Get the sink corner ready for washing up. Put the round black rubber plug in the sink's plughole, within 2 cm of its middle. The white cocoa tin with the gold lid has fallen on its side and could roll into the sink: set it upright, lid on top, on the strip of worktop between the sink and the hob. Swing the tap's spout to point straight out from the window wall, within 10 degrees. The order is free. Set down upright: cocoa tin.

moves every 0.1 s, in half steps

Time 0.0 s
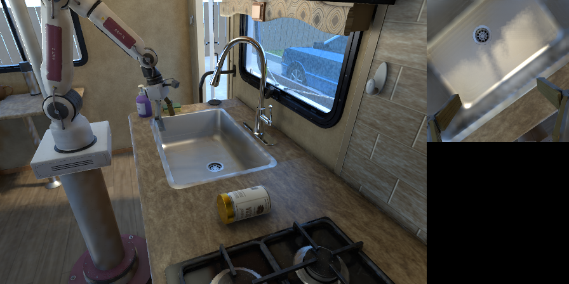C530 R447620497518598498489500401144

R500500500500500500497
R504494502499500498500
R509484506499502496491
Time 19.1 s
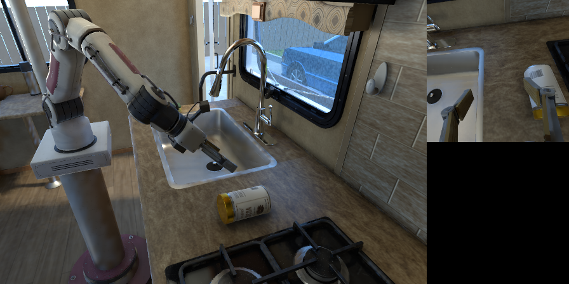C530 R504606405565572525541495409108

R517494370503510500505
R518514381504510502500
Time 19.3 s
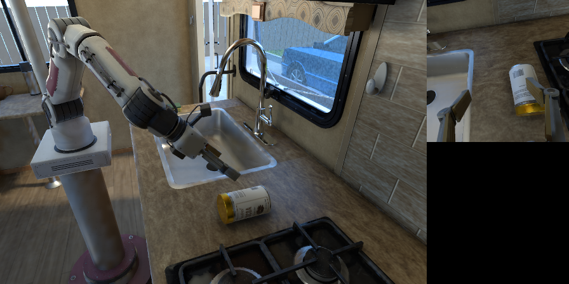C530 R505605397565572524539495408111

R516526395507508503503
R514530423507506503500
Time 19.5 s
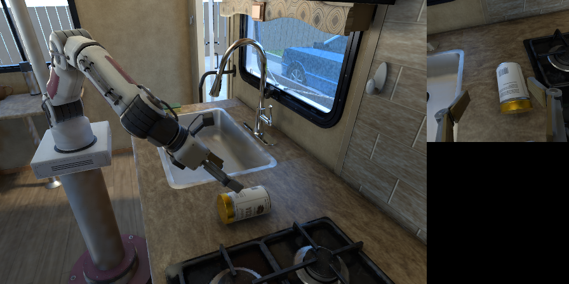C530 R507606387565572524537497407116

R510526449
R506516474503504500500
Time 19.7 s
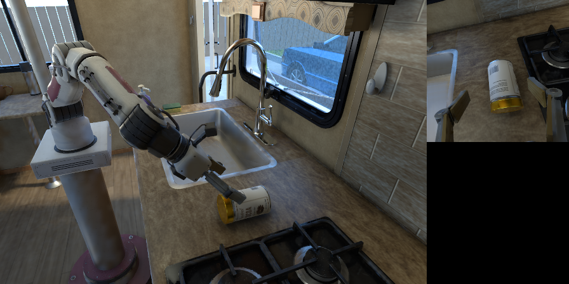C530 R508609380565572525536500407116

hold
hold
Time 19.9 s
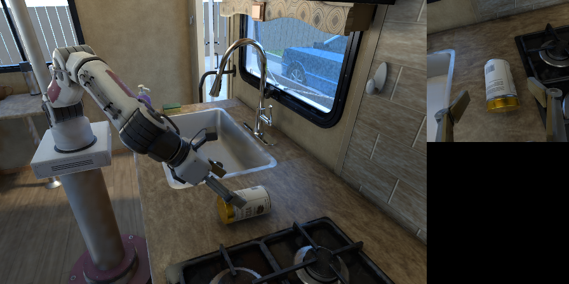C530 R508610378565572525535501406116

hold
R500500500
hold
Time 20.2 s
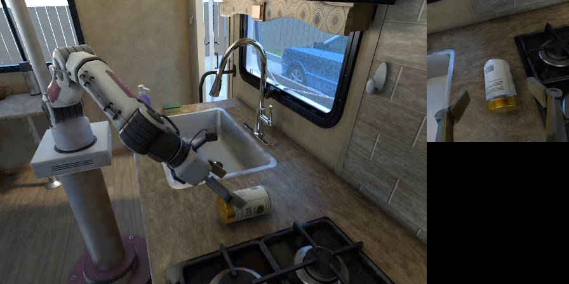C530 R508610378565572524534501406116

R503506500497500500497
R507514503500500500497
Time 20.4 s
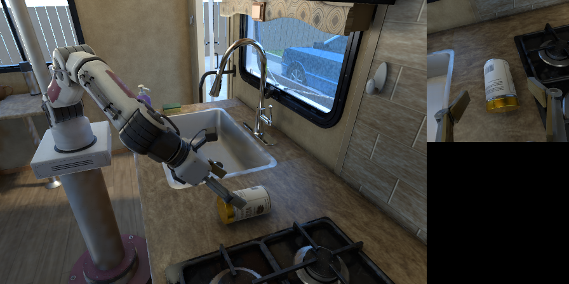C530 R509610378565572524534500406116

R516530506
R526550509500500500500
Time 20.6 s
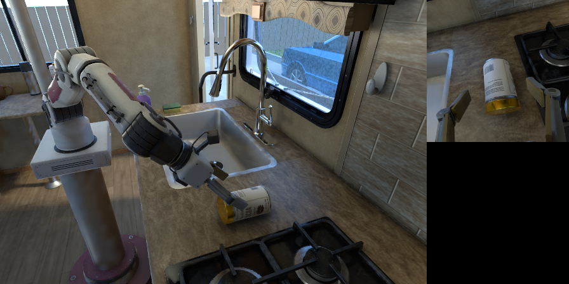C530 R510613379565572524534501406113

R534564513500500500493
R536570516
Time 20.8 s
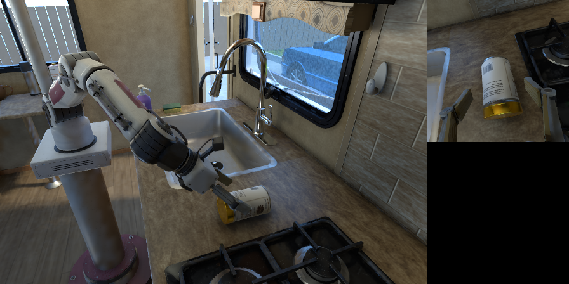C530 R513619380565572524535500406106

R535564514500500500494
R531554512
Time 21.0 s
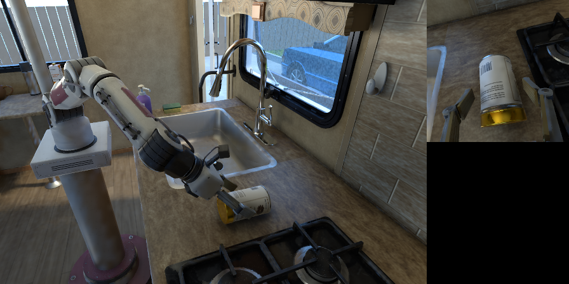C530 R516624381565572524535501406100

R526540509
R519530506
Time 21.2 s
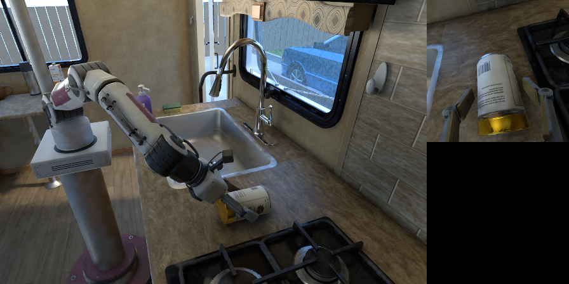C530 R518627382565572524535500406100

R511518505
hold
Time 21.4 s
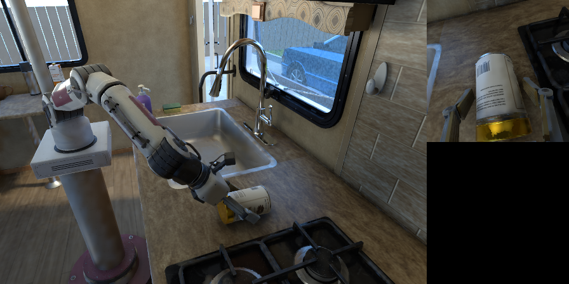C530 R519629382565572524535500406100

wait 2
R500500500500500500469
hold
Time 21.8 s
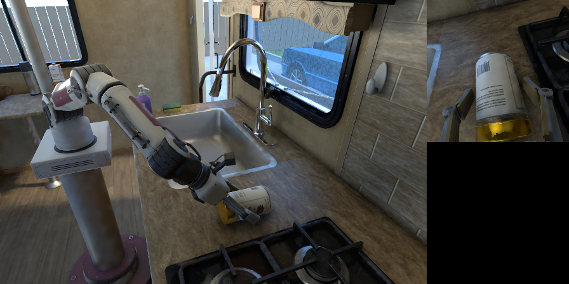C530 R519629382565572524535500406100

hold
hold
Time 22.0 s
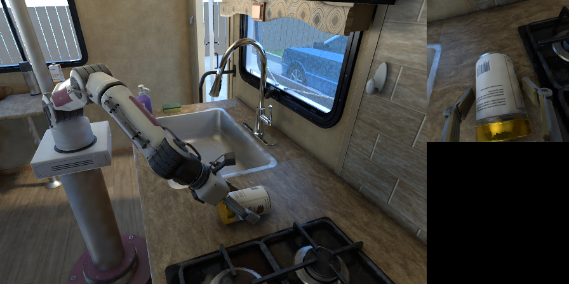C530 R519629382565572524535500406098

hold
hold
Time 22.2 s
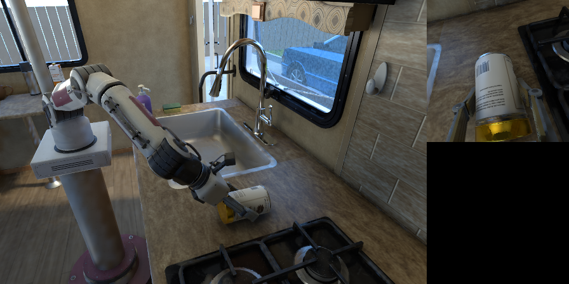C530 R519629382565572524535500406076

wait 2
R500492500500500500490
R501482502
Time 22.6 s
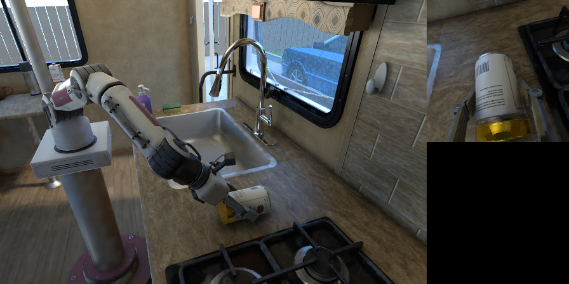C530 R519629382565572524535501406076

R497466507
R496450515
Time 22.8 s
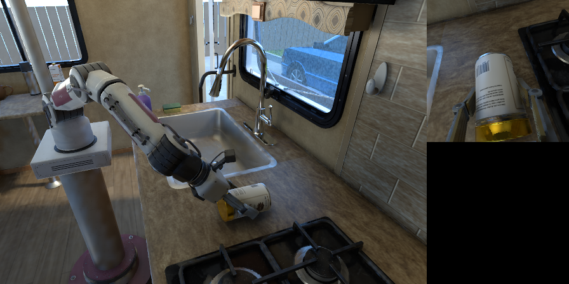C530 R519626383565572524535500406076

R490442527
R487444537
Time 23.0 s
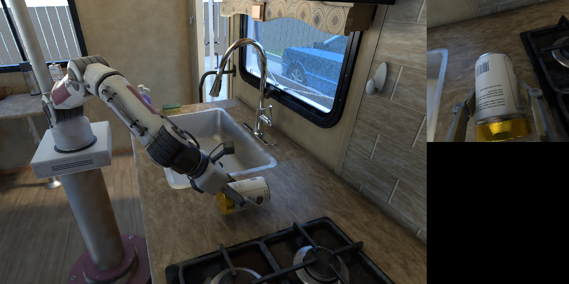C530 R518622385565572524534500406076

R487454534
R490468527
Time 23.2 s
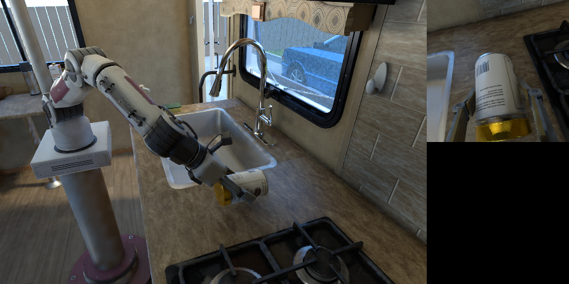C530 R517618388565572524534500406076

R493482515
R496490508
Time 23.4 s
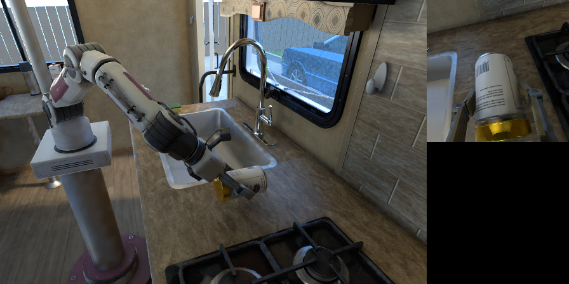C530 R516617389565572524534500406076

hold
hold
hold
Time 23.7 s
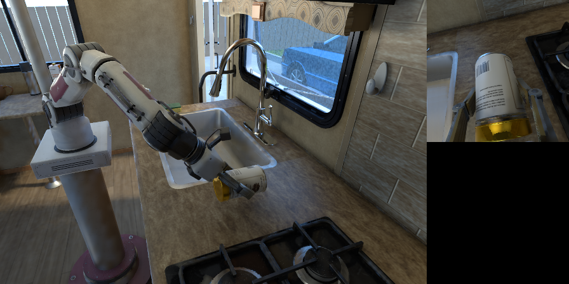C530 R516616389565572524535500406076

R500498500519520506500
R500498500538542512500
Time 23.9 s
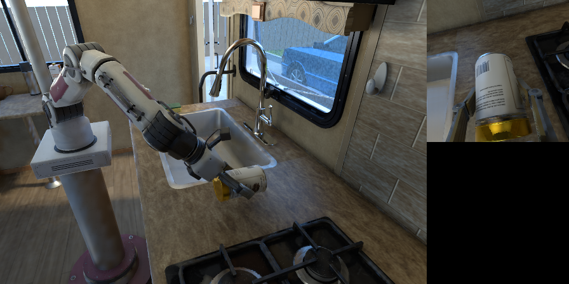C530 R516616389565572524533502406076

R500498500557562521500
R499498498566572524500
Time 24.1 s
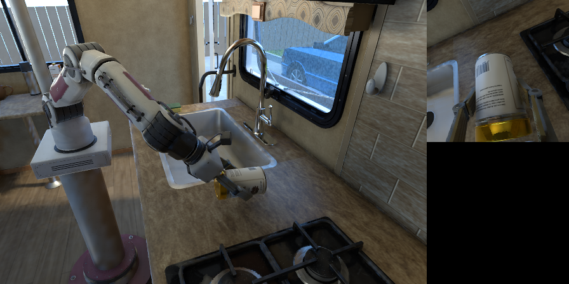C530 R516616389565572524516518403076

R500498500570576526500
R500500500570580526500
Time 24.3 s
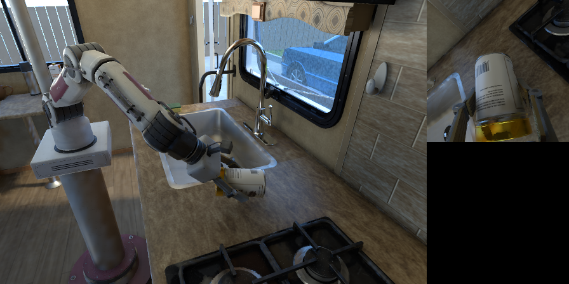C530 R516616389565572525494537407076

R500498500570580526500
R500498500570580526500
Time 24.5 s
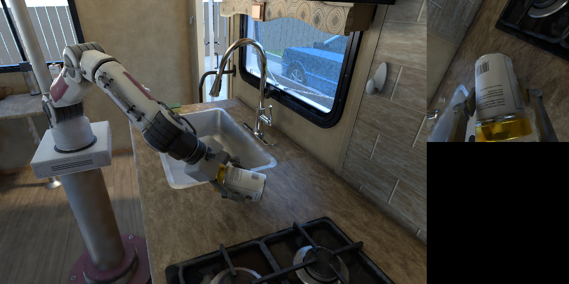C530 R516616389565572524476550417076

R500498500573580526500
R500498500573580526500
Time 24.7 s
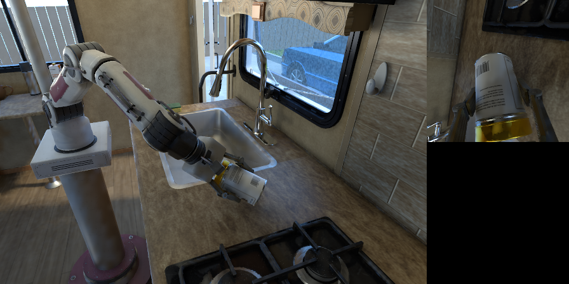C530 R516616389565572524450564442076

R500498500573580526500
R499498498573580526500
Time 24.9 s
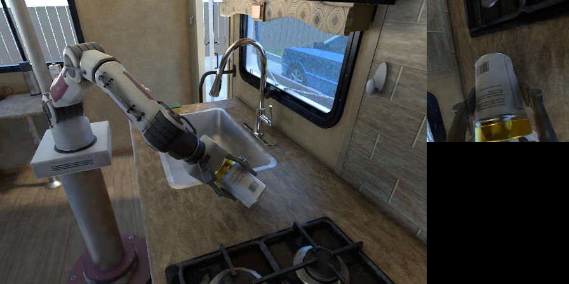C530 R516616389565572524434569470076

R499498498573580526500
R499498498572580525500
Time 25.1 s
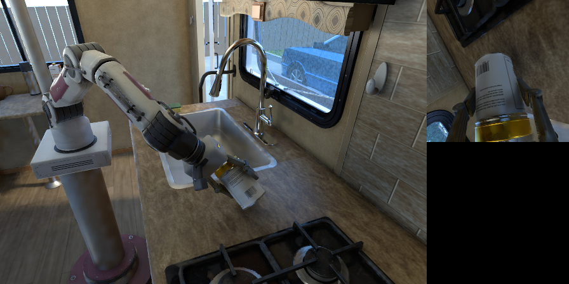C530 R516616389565572524426567501076

R500498500572580525500
R500498500573580526500
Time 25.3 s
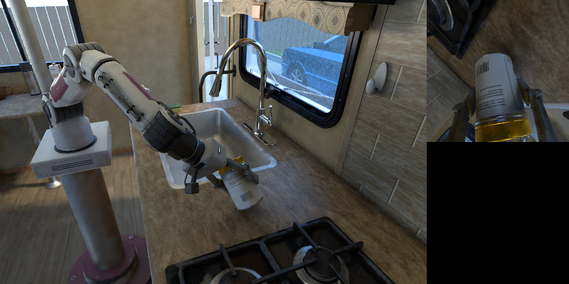C530 R516616389565572524425558531076

R500498500573580526500
R500498500570578526500
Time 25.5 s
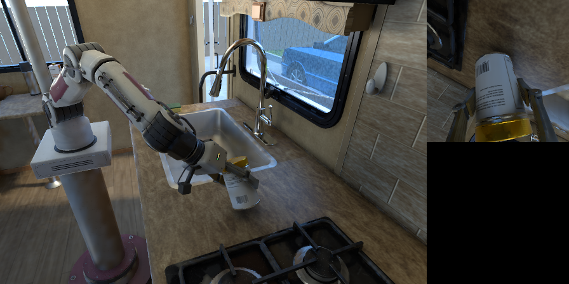C530 R516616389565572524431543558076

R500500500566574524500
R500504500557564521500
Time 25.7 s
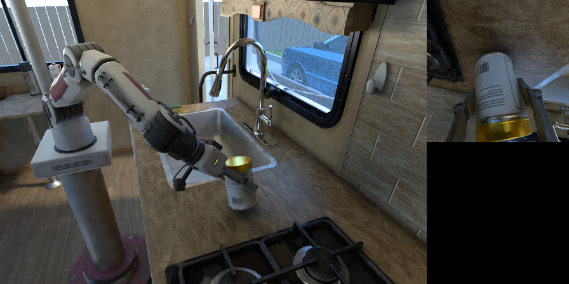C530 R516616389565572524444525579076

R500512500542546517500
R501524502527530510500
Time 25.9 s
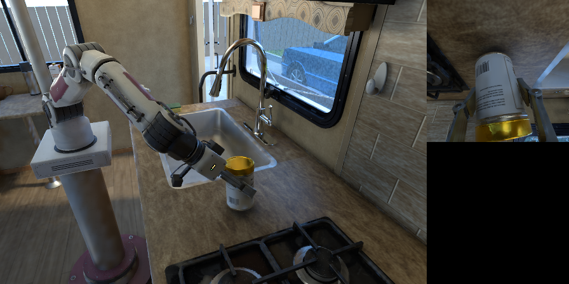C530 R516617389565572524456510589076

R501534502517518507500
R501536502512514503500
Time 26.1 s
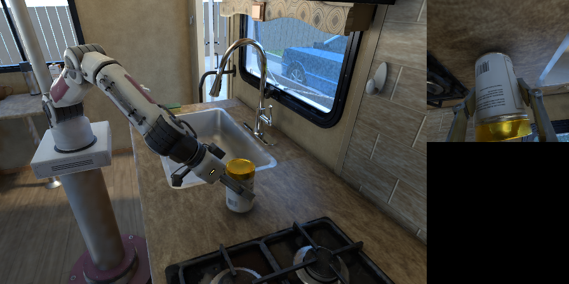C530 R516619389565572524461505592076

R500528500507508503500
R500518500504504502536
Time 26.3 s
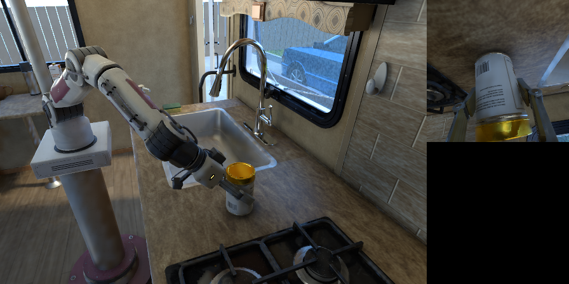C530 R517623389565572524465501594076

hold
hold
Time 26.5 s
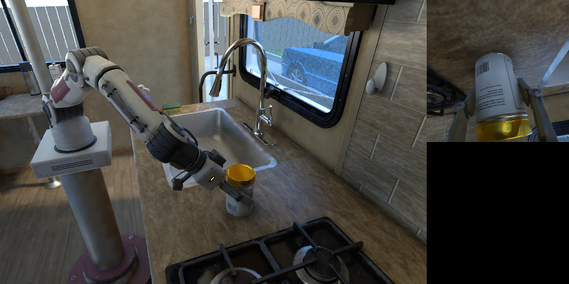C530 R517623389565572524465500594080

hold
hold
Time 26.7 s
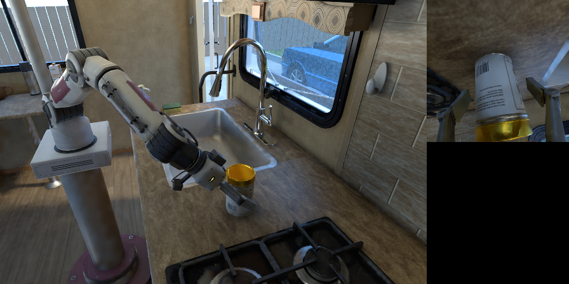C530 R516624389565572524465500594112

R500502500
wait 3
R493492497500500500503
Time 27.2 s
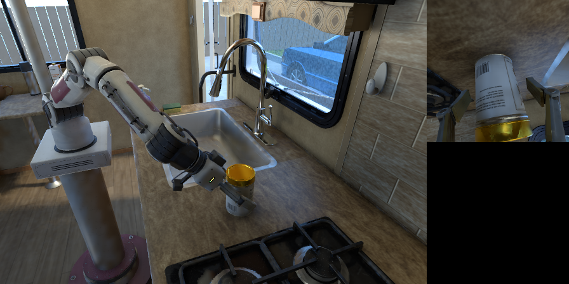C530 R516624389565572524465500594112

R483482493500500500511
R463462487
